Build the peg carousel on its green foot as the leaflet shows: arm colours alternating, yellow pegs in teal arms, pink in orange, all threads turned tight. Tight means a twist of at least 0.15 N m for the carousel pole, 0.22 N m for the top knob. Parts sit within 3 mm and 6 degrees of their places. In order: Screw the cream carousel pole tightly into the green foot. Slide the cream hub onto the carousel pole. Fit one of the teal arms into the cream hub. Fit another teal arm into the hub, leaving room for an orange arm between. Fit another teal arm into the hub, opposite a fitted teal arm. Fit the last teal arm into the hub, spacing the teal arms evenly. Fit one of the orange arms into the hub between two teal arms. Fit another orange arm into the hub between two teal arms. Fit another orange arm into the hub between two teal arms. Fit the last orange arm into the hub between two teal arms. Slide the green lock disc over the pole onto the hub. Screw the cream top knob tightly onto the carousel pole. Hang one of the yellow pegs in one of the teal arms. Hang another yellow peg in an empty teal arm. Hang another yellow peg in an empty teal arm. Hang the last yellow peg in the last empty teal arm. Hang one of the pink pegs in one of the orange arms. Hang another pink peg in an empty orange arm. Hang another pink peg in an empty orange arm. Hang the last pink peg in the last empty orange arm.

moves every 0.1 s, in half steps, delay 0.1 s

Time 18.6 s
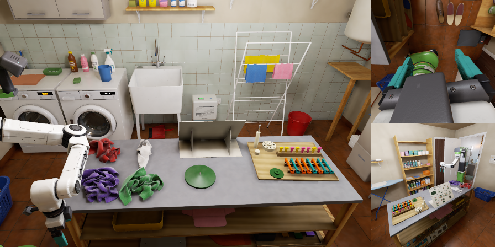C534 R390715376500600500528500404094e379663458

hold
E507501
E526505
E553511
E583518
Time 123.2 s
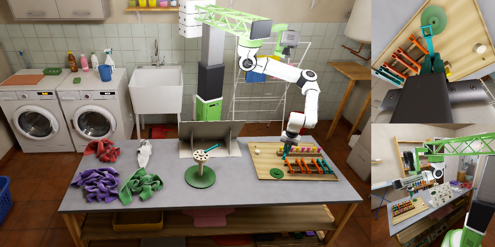C534 R652735520501600500413501550009e686648590

R371466497501554502500e473486431
R370466496500554500500e467484423
R373464497500554500500e459484419
R373466497501554502500e450488415
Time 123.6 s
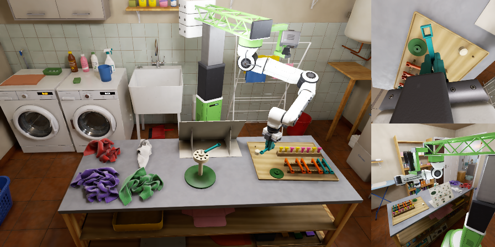C534 R621727520501600500444501583009e680644575

R373466497501554502500e441490414
R373466497500554500500e432488413
R371466497500554500500e421486412
R371468497500554500500e412488415
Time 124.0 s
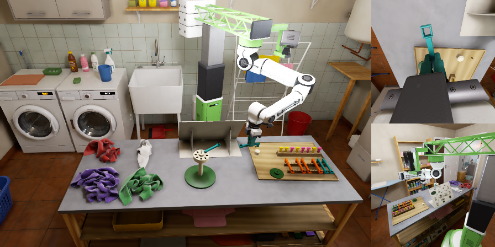C534 R593720519500600500482500598009e667641556

R371468497500554500500e405490421
R371470497501552502500e397490428
R371470497501552502500e393490436
R371472497500554500500e389490443
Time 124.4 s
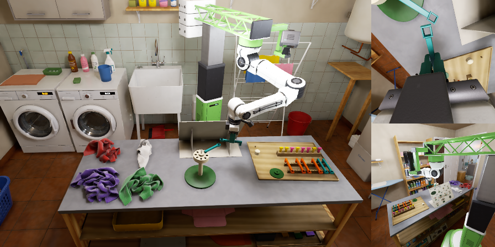C534 R565713518500600500522500598009e647638539

R371474497498554501500e383488451
R370478496498552501500
R368482496500550500500
R371488497501546502500
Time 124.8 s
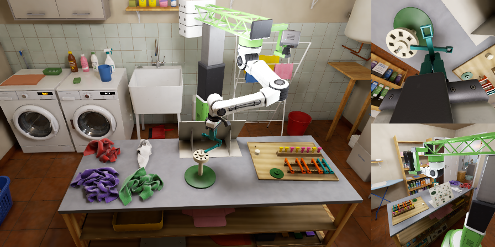C534 R537708518501600500558500581009e621636528

R386496499499534503500e389498489
R407506498498520501500
R438522497498510501500
R466540498
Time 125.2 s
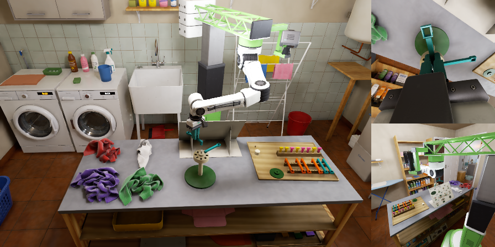C534 R514708517501600500575499566009e597637525

R489546499
R496540501
R500522500
R502508499
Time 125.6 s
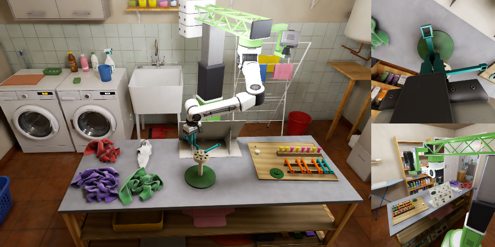C534 R511717517500600500575500566009e592642526

hold
hold
R500498500500502500500
R500502500
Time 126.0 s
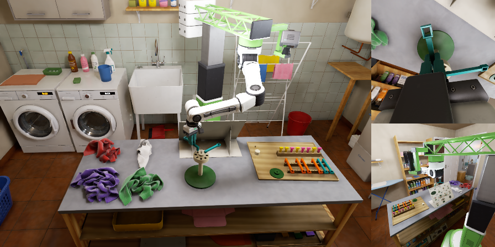C534 R512718517500600500575500566009e592643526

R501506502
R501510502
R500510500
R500510500
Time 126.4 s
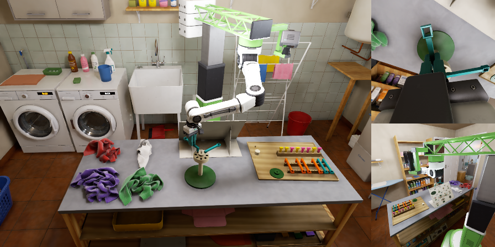C534 R512719517500600500576500565009e592644526

R500508500
R500508500
R500510500e500498500
R501510502
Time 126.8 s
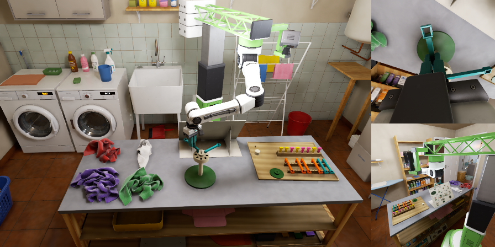C534 R512721517500600500576500565009e592645527

R500508500
R500510500
R500510500
R501508502
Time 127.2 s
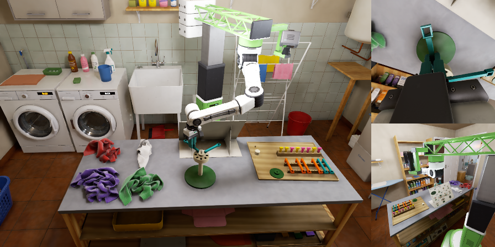C534 R512723517500600500576500565009e591645527

R498508501
hold
hold
hold
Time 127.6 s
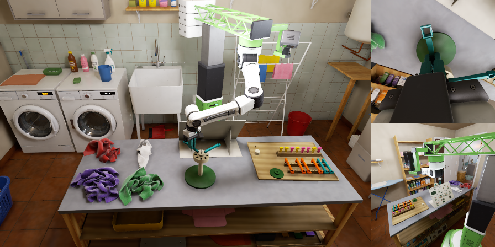C534 R512725517500600500576500565009e591647527

hold
R501500502500500500515
hold
hold
hold
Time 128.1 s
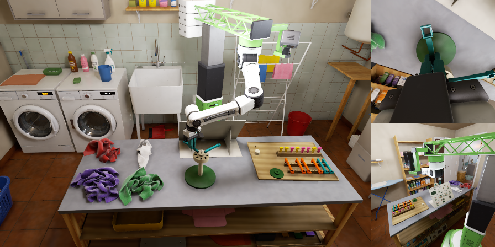C534 R512725517500600500576500565013e591647527

hold
hold
R500490500
R500472500
R506462500
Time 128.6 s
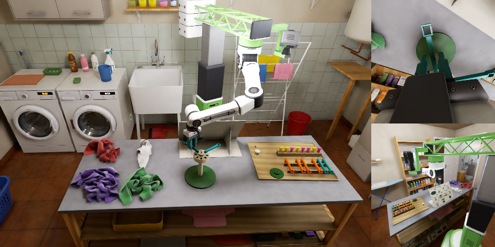C534 R512724517500600500576500565024e591646527

R519466500
R546478500500496500500
R576486501500490500500e575482497
R601494501500480500500
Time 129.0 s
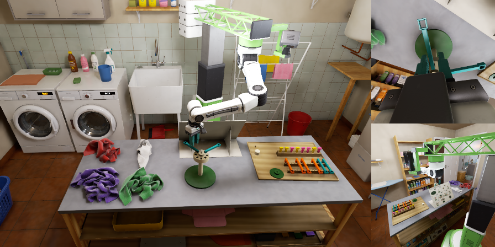C534 R515718517500600500576500565024e597643526

R619502504502468499500
R627508503502458499500e621502522
R627510503502452499500e621496530
R627512503500450500500
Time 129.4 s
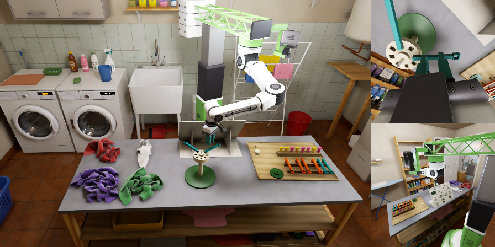C534 R541718518500600500559500581024e621642529

R627516503500452500500
R627518503502452499500e608502555
R625520504501450497500
R625522504501450497500
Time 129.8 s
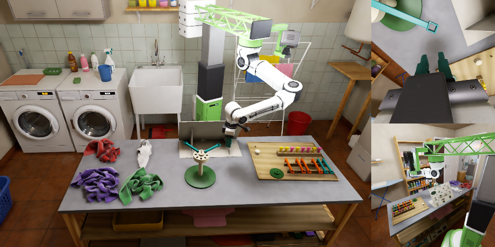C534 R568721518499600500526500597024e646642539

R625522504500452500500
R625524504500452500500e585506582
R625526502500452500500e574500581
R626526501500452500500
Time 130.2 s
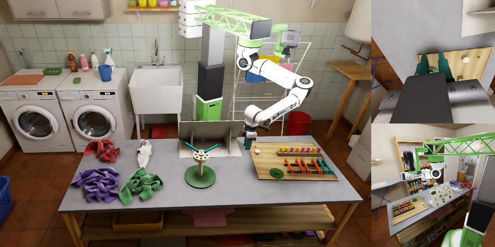C534 R596726519499600500489500599024e666644556

R625524504500450500500
R625524504501450497500
R625524502501452497500e541504575
R625526504500452500500e533504571
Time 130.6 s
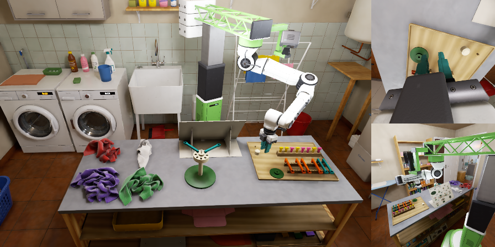C534 R623732520500600500453500588024e679646574

R625526504500450500500e528506567
R625526502500450500500
R625524502499452498500
R625524504499452498500
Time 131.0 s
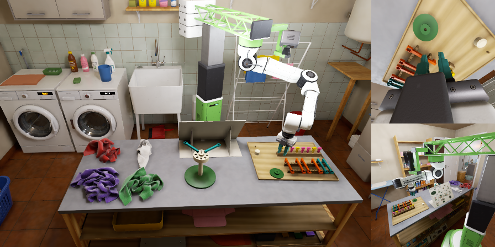C534 R650737520499600500424499565024e685648588

R625524504500452500500e506514532
R625526504500450500500
R625524502499450498500
R625526502499454498500
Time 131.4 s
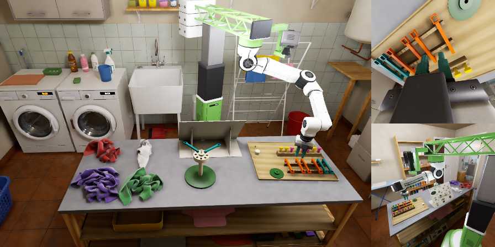C534 R674742521499600500408499538024e686651596

R625526502499460498500e491522490
R614528503499470498500e487520479
R597528502499482498500e484524469
R570530501499490498500e481526468
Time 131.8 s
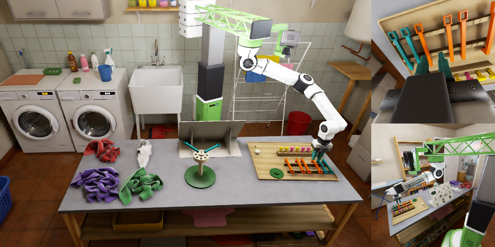C534 R704749522500600500400500504024e684657594

R539528498e483522474
R516520497e489514485
R504510499e496506495
hold
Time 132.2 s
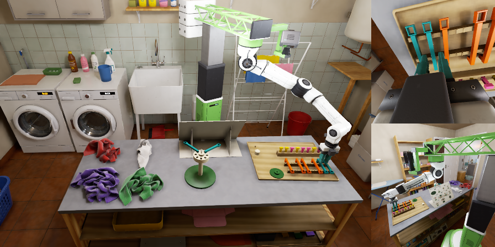C534 R714755522500600500400500499024e681661589

hold
hold
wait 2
R499498498
hold
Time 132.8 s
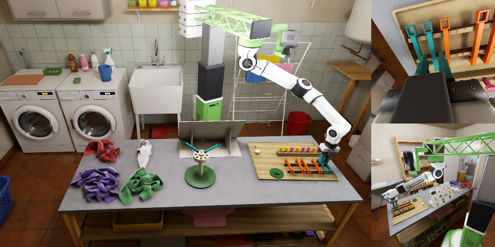C534 R714755522500600500400500500024e681662589

hold
hold
R498516501
R498534501
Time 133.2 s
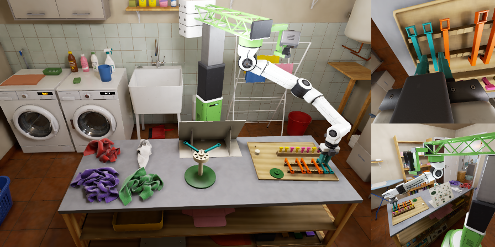C534 R714755521501600500400501500024e681662589

R497534499
R500522500500500500476
R500512500
R500506500
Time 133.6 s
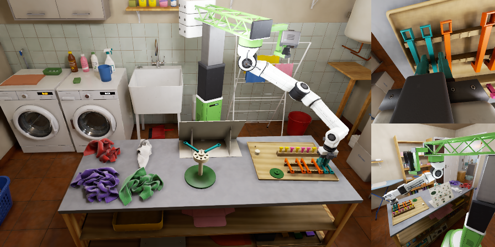C534 R714761521500600500400500500024e678666586

hold
hold
hold
hold
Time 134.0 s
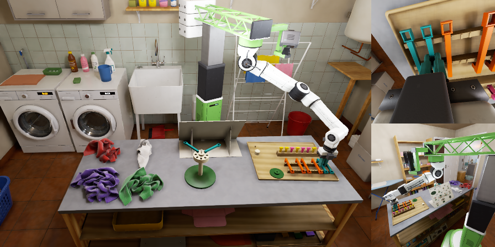C534 R714762521500600500400500500009e678666585

hold
hold
R500478500
R500456500
R500446500
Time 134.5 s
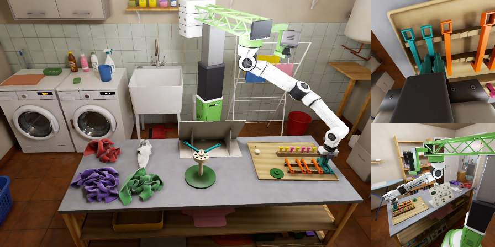C534 R714759521501600500400501500009e678665586

R494448500
R473454496e519466521
R449460491500502500500e517468522
R418464487501506502500e514470518
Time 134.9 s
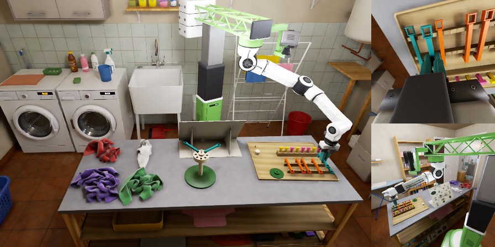C534 R712749521501600500400501500009e683658591

R394464484501508502500e513470513
R379466482501512502500e509472501
R374468480501516502500e503476489
R374470480501518502500e498478475
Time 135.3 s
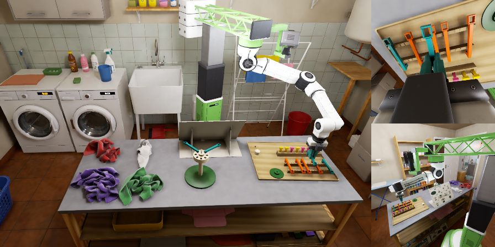C534 R687741517500600500400500507009e686652594

R374470480500516500500
R374470480500516500500
R373470478501518502500
R376470479501518502500e480488444
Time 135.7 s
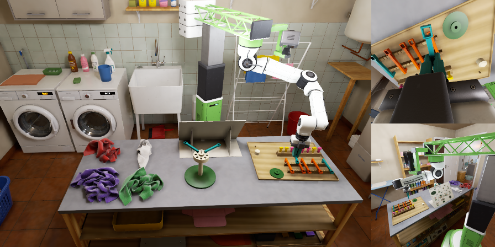C534 R660735513500600500402500520009e685648588

R374470480500516500500e475482437
R374470480500516500500e470486432
R374470480501518502500e462492428
R376468479501518502500e455494426
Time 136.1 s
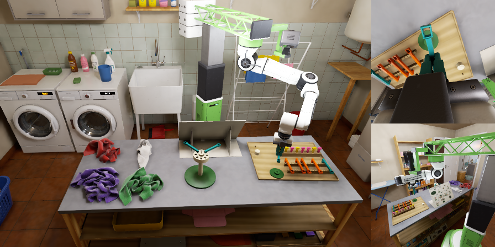C534 R636729509500600500405501531009e679645574

R374470480500516500500e448492422
R374470482500516500500e441492422
R374470482500518500500e433492423
R376470479500518500500e425490423
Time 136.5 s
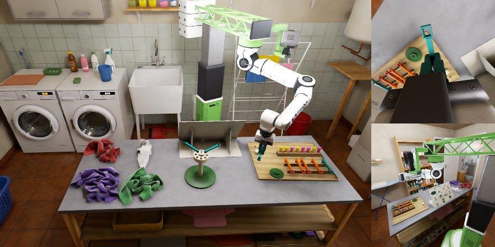C534 R606722504500600500410500544009e668643558

R375470477500516500500e420490427
R376470479501516502500e415492433
R374470482499518503500e408492437
R374470480498518501500e401490441
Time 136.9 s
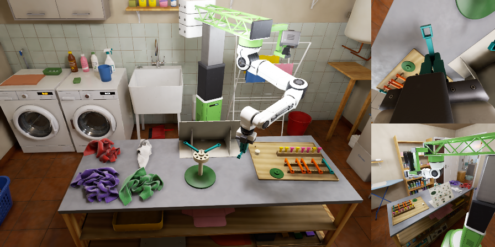C534 R579716499500600501417500555009e651641542

R374470480500516500500e395492448
R374472480500516500500e391492455
R374476480498516501500e385492462
R374478480498518501500e381492469
